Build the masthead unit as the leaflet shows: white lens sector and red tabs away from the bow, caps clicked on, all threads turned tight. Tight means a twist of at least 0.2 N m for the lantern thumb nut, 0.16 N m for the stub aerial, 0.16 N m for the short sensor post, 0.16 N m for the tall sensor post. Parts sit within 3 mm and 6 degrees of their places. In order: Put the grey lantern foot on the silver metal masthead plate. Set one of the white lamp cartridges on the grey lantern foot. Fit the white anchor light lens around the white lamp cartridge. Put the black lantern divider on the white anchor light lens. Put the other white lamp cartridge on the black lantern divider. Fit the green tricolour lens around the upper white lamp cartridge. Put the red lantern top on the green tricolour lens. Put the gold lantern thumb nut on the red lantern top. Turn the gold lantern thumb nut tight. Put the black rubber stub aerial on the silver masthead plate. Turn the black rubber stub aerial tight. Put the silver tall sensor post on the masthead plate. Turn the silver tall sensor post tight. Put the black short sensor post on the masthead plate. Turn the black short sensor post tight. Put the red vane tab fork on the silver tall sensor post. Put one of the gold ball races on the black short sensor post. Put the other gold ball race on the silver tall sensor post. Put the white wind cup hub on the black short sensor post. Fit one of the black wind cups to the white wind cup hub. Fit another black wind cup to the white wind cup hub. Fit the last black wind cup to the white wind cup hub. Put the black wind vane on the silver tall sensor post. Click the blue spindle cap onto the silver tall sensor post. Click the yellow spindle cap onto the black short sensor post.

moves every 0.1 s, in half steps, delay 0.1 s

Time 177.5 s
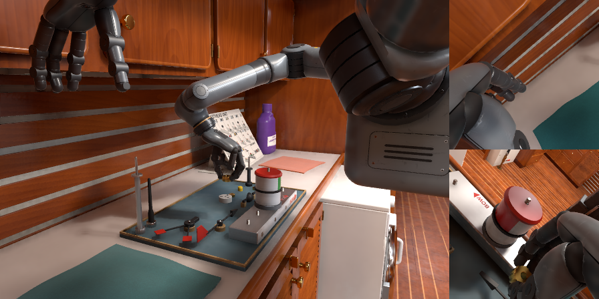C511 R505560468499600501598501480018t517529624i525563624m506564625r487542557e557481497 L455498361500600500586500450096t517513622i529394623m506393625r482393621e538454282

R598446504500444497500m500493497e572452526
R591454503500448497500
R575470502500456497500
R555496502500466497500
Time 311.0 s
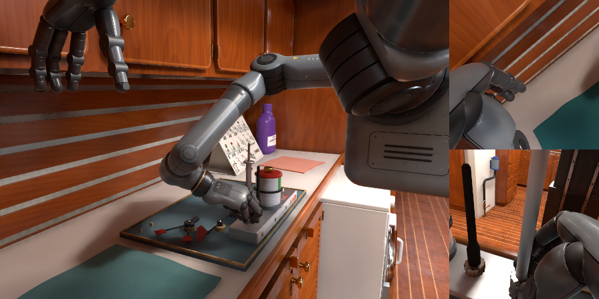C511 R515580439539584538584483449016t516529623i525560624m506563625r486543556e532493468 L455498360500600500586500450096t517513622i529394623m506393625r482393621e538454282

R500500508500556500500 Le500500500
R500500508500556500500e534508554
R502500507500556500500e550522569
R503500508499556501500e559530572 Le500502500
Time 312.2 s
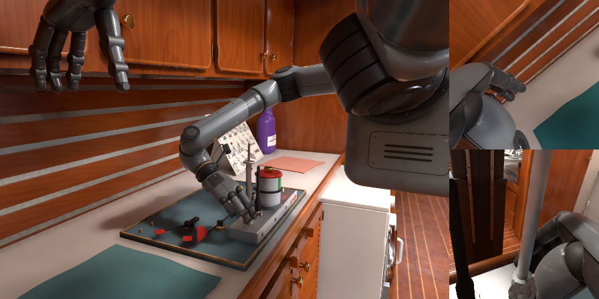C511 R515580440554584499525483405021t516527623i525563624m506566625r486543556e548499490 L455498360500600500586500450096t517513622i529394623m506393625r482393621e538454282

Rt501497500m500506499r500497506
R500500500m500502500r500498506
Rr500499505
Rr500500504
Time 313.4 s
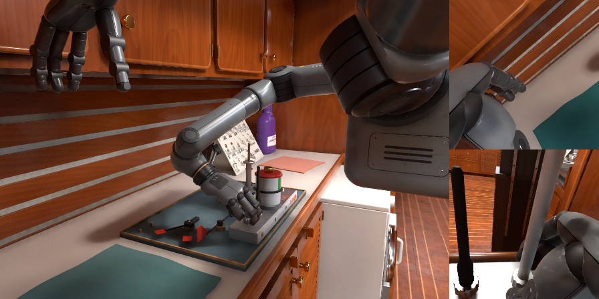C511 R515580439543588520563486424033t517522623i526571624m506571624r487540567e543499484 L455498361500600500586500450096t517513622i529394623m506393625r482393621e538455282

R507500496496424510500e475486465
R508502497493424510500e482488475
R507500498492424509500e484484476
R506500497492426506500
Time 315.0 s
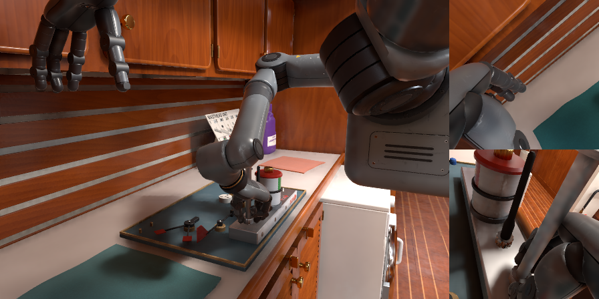C511 R516581439493595531593495537019t516530623i525566624m506565624r487540566e535491474 L455498361500600500586500450096t517513622i529394623m506393625r482393621e538454282

R499500501501526501500t502515495i499491498m500494498r500500497
R499500501501548501500
R499500501500560500500t503516496i499490498m500493498r500500497e511508518
R497500503499566501500t503515496r500500497
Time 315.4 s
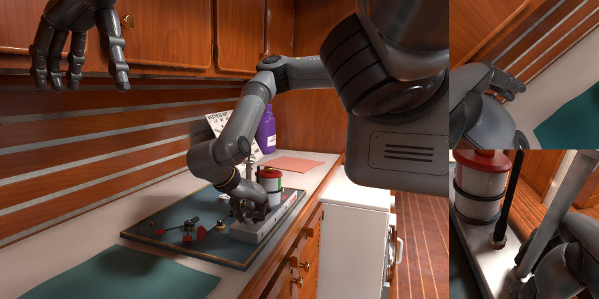C511 R516581439500595532599495514018t516530623i525566624m506564623r487540563e536493476 L455498360500600500586500450096t517513622i529394623m506393625r482393621e538454282

R497500503499584501500t503514496i499492498m500495498e522512532
R496500504499606501500t503510498i500494499m500496499r500500497 Le500498500
R496502507499618501500t503507499i500496499m500498500e549506559
R499500507499620501500t502504499i500497499m500499500r500501497e563496570 Le499504499
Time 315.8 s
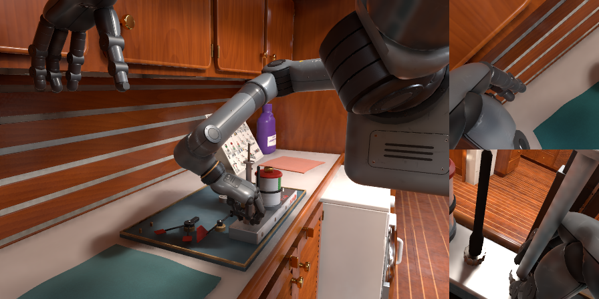C511 R515581439520595525586496449018t516530623i525566625m506564624r487540559e541495483 L455498360500600500586500450096t517513622i529394623m506393625r482393621e539453282

R500502508499622501500t501503499i500498499m500501500r500501499
R500502508499618501500t501502500e590486573
R503500508497618503500t500501500i500499500r500500501
R504500507497612503500t500500501i500500501r500499501e601468556
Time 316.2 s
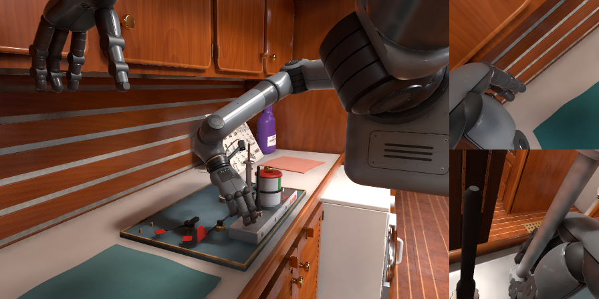C511 R515581440532595501514496401020t516529623i525567625m506565624r487541558e557493497 L455498361500600500586500450096t517513622i529394623m506393625r482393621e538454282

R504500504499572501500t500499500i500501500m500501500
R501500501499526501500t500499500i500502500m500501500
Rt500497500i500502500m500501500
Rt500498500i500502500
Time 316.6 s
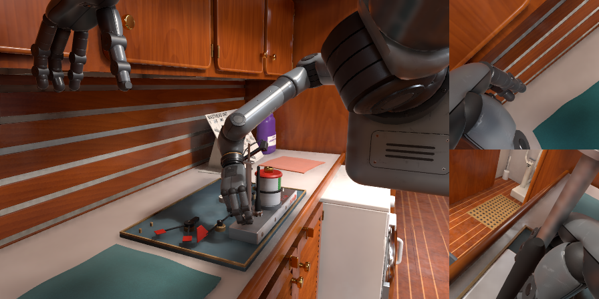C511 R516581440528595487471495404023t516528624i525568625m506567624r487540559e570489505 L456498361499600500586501450096t517513622i529394623m506393625r482393621e538454282

R499500499500492500500t500498500i500501500r500500501
R500500497500456500500t501499500r500500504
R498500493501416499500t501499500i500499500m500501500r500500505e421526462
R497500489501394499500r500500505
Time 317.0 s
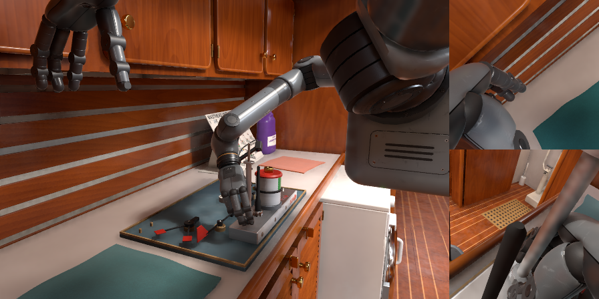C511 R516581440530595493493495400027t517526624i526570625m506568624r487540561e567490504 L456498361499600500586501450096t517513622i529394623m506393625r482393621e538454282

R497498489501388499500r500500504e409516437
R500498492501386499500e414510428
R503498494503388500500 Le500498500
R505500494503386500500e437498433
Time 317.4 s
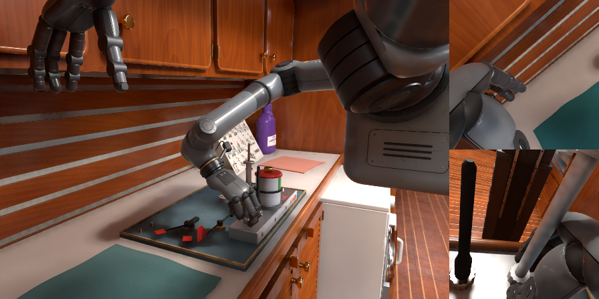C511 R515581439526595517567495426027t517525624i525569625m506569624r487540566e549495491 L455498360500600500586500450096t517513622i529394623m506393625r482393621e538453282

R507500496501386499500e448494438 Le500510500
R504496496501388499500e460484446
R504498496503388500500t500503500i500497500m500497500
R506500500503386500500t500504499i500497499m500498499
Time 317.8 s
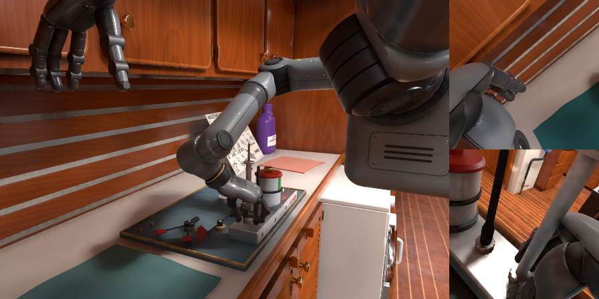C511 R515581438505595531600495499027t517525624i525569625m506569624r487540566e538494478 L455498360500600500586500450096t517513622i529394623m506393625r482393621e538454282

R506498500501402499500t501514497i499492498m500494498r500500498e485474475
R503500500500482500500t502521493i499488496m500491496r500500497
R494500500501568501500t502520493i499488497m500491497
R493500502500612500500t502519494r500500497
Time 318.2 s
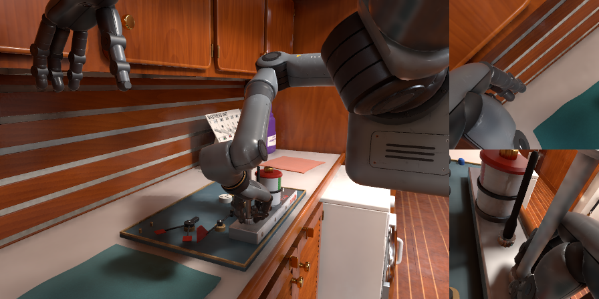C511 R516581438493595531594495534018t517531623i525566624m506564623r487540564e535491474 L456498360499600500586501450096t517513622i529394623m506393625r482393621e538454282

R493500502499620501500t502516495m500493498r500500497e528516543
R496500504499620501500t502514496i499490497m500494498 Le500502500
R497500503499620501500t502511497i499492498m500496499r500500497
R499500504499620501500t502508498i499494499m500497500
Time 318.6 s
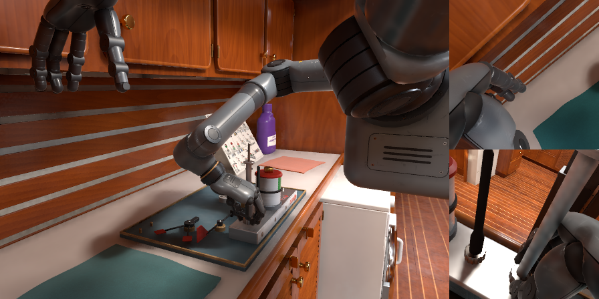C511 R515581439520595525586495449018t517531623i525566625m506565623r487540561e540495482 L455498361500600500586501450096t517513622i529394623m506393625r482393621e538455282

R499500504499620501500t501507498i500495499m500499500r500501497e580496575
R500502506499620501500t501505499i500496499m500501500e587480571 Le499500499
R500502506499618501500t500504499i500498499
R503500506499618501500t500502500i500499500m500499500r500500501e605466557
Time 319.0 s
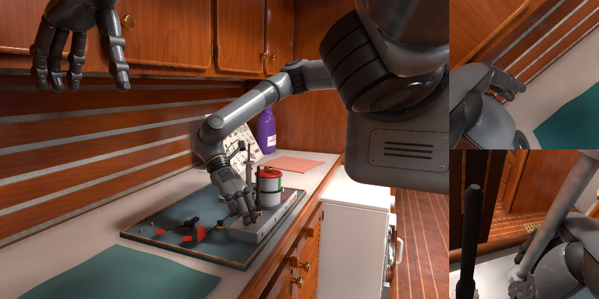C511 R515581439531595500514496401019t517529623i525566625m506565623r487541558e557493497 L455498361500600500586500450096t517513622i529394623m506393625r482393621e538453282

R503500506499604501500t500501500i500501500m500499500r500499501
R500500500499522501500t500499500i500501500m500501500r500499501
R497500494500432500500t501498500i500502500m500502500e441526475
R494502492501386499500i500502500m500502500
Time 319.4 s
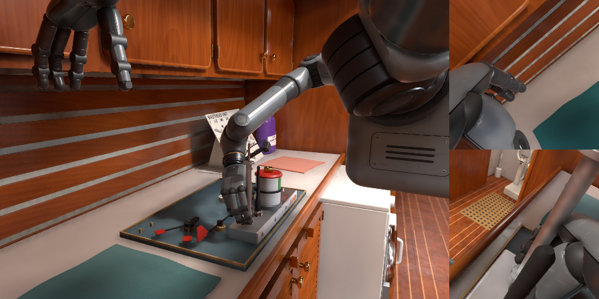C511 R516581440528595488474495404022t517528623i525567625m506566624r487540559e572489505 L456498361499600500586501450096t517513622i529394623m506393625r482393621e538455282

R494500492501378499500e395526437
R498500490501378499500i500501500e400520425 Le501498501
R503496491501376499500t500499500r500500503e411512422
R505496494501376499500r500500505e427502426
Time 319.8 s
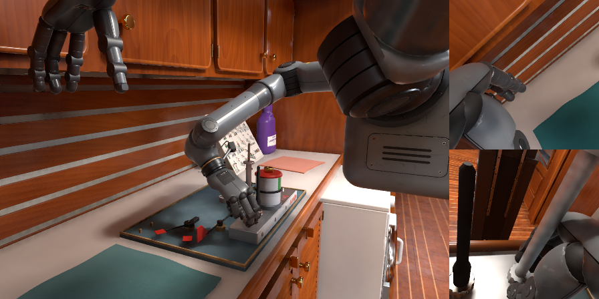C511 R515581439528595514558495419025t517527623i526569625m506568624r487540559e551495493 L455498360500600500586500450096t517513622i529394623m506393625r482393621e538455282

R507500496503378500500e438498428
R504500496503376500500m500501501r500500504e453488439
R504500498503378500500t500502500i500496500m500499501r500500504
R506498500503378500500t500504499i500497499m500499500e475476463
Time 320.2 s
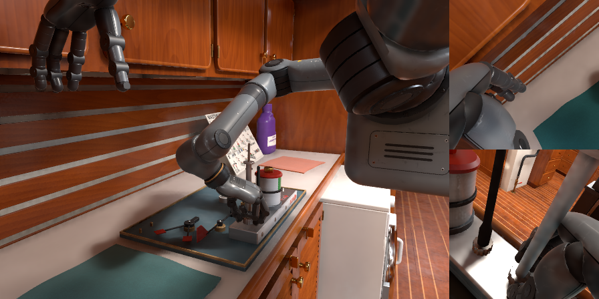C511 R515581438506595530600495494026t517526623i526569625m506568624r487540565e538495479 L455498360500600500586500450096t517513622i529394623m506393625r482393621e538453282

R506498500503392500500t501515496i499492498m500493497r500500499
R501498499503474500500t502524492i499487496m500489495r500500497
R496498499500566500500t502523492i499486496m500489496e507514512
R493500502499612501500m500491497r500500497
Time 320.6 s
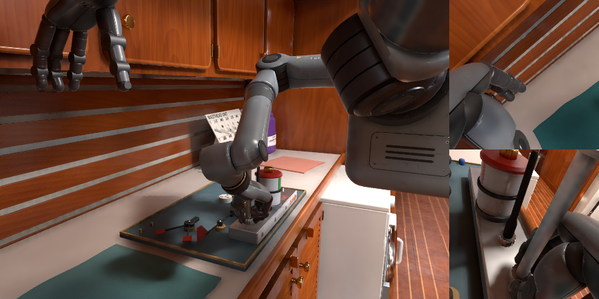C511 R516581438493595531593495535018t517531622i525566624m506564623r487540564e535492474 L456498360499600500586501450096t517513622i529394623m506393625r482393621e538454282

R493500502500622500500t503520493i499488497m500492497r500500497e527520539
R494500503500620500500t503517494i499490497m500493497r500500497
R496500504499622501500t502513496i499491498m500494498r500500497e552508562
R499500504500620503500t501510497i499493498m500496499 Le499504499
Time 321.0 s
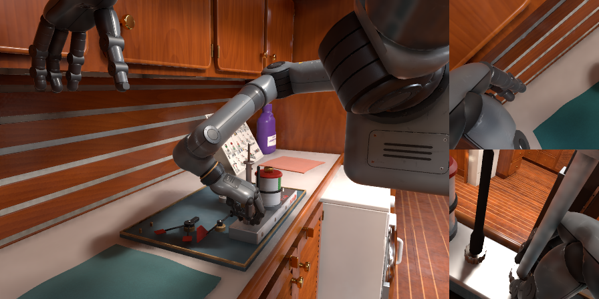C511 R515581439520595525586495449018t517531622i525567625m506565623r487540561e541496482 L455498361500600500586500450096t517513622i529394623m506393625r482393621e538453282

R499500504500618503500t501509498i500494499m500497500r500501497e578486575
R500500506499620501500t501508498i500495499m500498500 Le499508499
R500500506499620501500t501506499i500497499m500499500
R503500506499622501500t500502500i500499500m500500499r500499501e608468560 Le499494501
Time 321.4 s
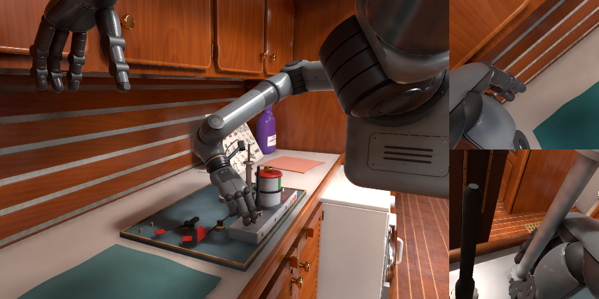C511 R515581439531595501514496401018t516530623i525566625m506564624r487541557e557494497 L455498361500600500586501450096t517513622i529394623m506393625r482393621e538455282

R506500505499604501500t501500500i500501500m500501500
R506500500499526501500t501499500i500502500m500502500
R501502493500438500500t501498499m500503500r500500501e447526481
R495504490500396500500i500501500
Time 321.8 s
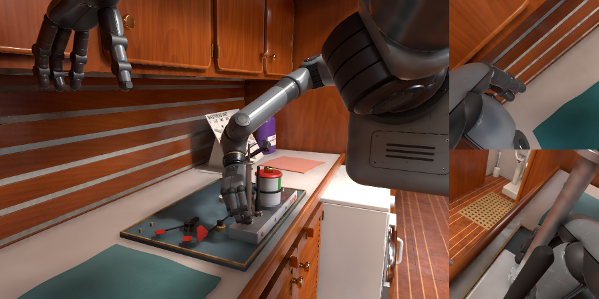C511 R516581440528595487472495404022t516528623i525568625m506566624r487540559e573489506 L456498361499600500586501450096t517513622i529394623m506393625r482393621e538454282

R494502492501388499500e400526442
R498500493501386499500e400514431
R503498494501386499500t500501500
R505498494501384499500t500500501r500500502
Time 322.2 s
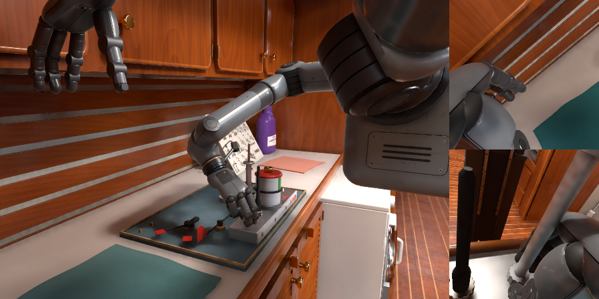C511 R515581439529595511550495413024t517527622i525569625m506567623r487540559e553495495 L455498361500600500586500450096t517513622i529394623m506393625r482393621e538454282

R505498494503386500500t500499501m500501501r500500504e437500433
R504498496503386500500r500500505e446490435
R503500497503386500500t500499500r500500503
R504500498503386500500r500500502e469480457
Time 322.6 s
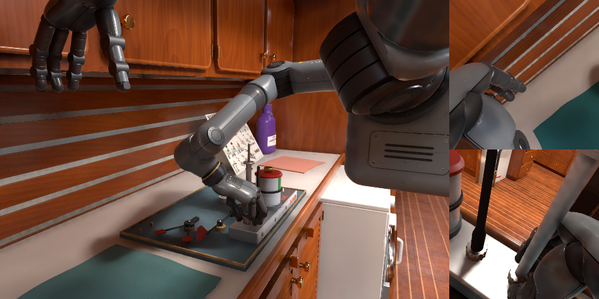C511 R515581438511595529597495478026t517526623i525569625m506568624r487540564e540496482 L455498361500600500586500450096t517513622i529394623m506393625r482393621e538454282

R506498500503396500500r500500502
R506498500503432500500
hold
R499500501501494499500m500501500
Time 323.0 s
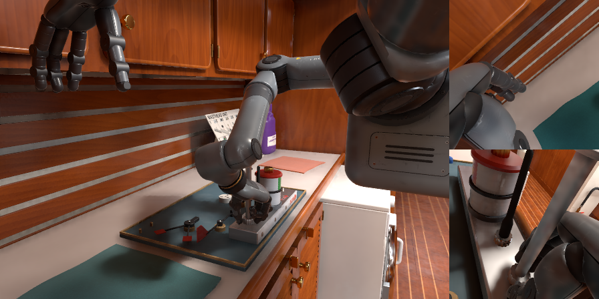C511 R516581438493595531593495536027t517525623i526569625m506568624r487540566e535493475 L456498360500600500586501450096t517513622i529394623m506393625r482393621e538454282

hold
R500500500500500500500r500500501
R503500500500498500500t500502500i500497500m500497500
R504500501500476500500t501503500m500498500
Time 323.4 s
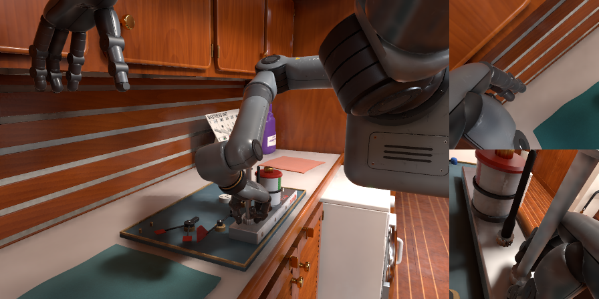C511 R516581438493595531593495538027t517525623i526569625m506569624r487540566e535493475 L455498361500600500586500450096t517513622i529394623m506393625r482393621e538454282

R506500503500466500500t502516496i499491498m500492498r500500498
R501500501500516503500t503528490i499485495m500487495r500500497
R496500502500582503500t503528489i499485495m500488494r500500497e512514519
R494500503499616501500t503522493i499488497m500492497r500500497
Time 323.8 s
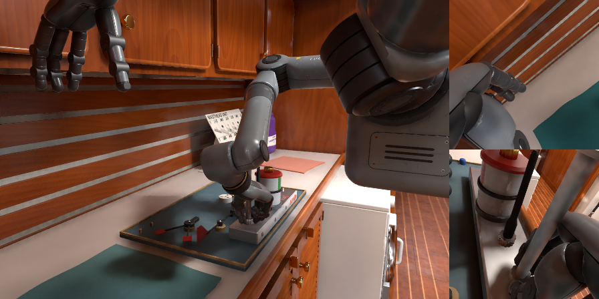C511 R516581438493595531594496535017t516530622i525565624m506563623r487540564e535492475 L455498360500600500586501450096t517513622i529394623m506393625r482393621e538454282

R495500506497622500500t503516495i499491497m500494498r500500497e528518540
R497500506497622500500t503513497i499492498m500495499r500500497e538512550
R499500507499622501500t503509498i500495499m500497499r500500497 Le500500500
R499500507499620501500t502506499i500496499m500499500r500500497e566504570
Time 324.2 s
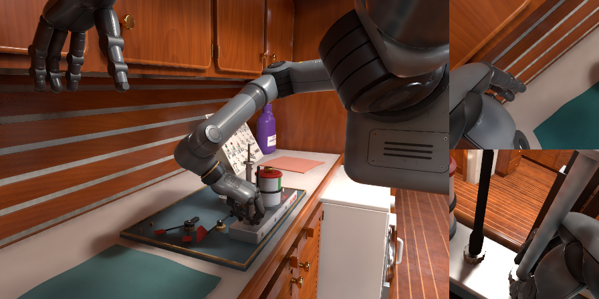C511 R515581439519595524586496449018t516530623i525565624m506563624r487540561e541496483 L455498360500600500586500450096t517513622i529394623m506393625r482393621e538453282

R500500508499620499500t502504499i500497499m500501500e577492572
R502500510497624500500t502503499i500498499r500501499
R503500508499624501500t502502500i500499500e606474571
R506500508499622501500t500501500i500499500e608462557
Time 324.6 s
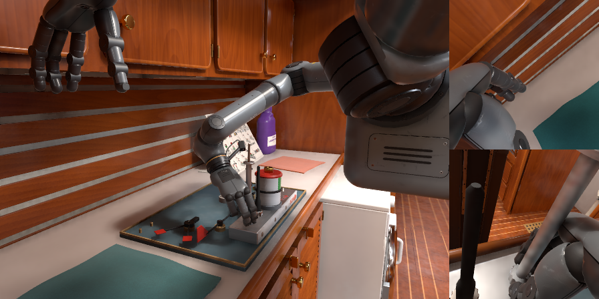C511 R515581439531595500514496401020t516529623i525566624m506565624r487541558e557495498 L455498361500600500586500450096t517513622i529394623m506393625r482393621e538455282

R506500505499604501500t500499500i500499500r500499501
R501500501499524501500t500499500i500501500m500501500
R497500497499434501500t500498500i500502500e446528479
R496502493499388499500t500497500m500500499
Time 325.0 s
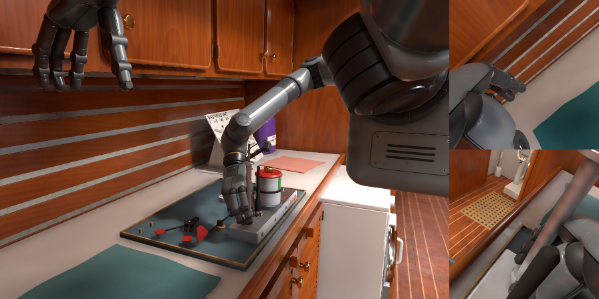C511 R516581440528595488474496404023t516528623i525567625m506567624r487540559e573489506 L456498361499600500586501450096t517513622i529394623m506393625r482393621e538454282

R497500492501378499500e396530438
R501500493503378500500t500499500e400516428 Le501492501
R505498491503378500500
R507500493503378500500r500500501e423506425
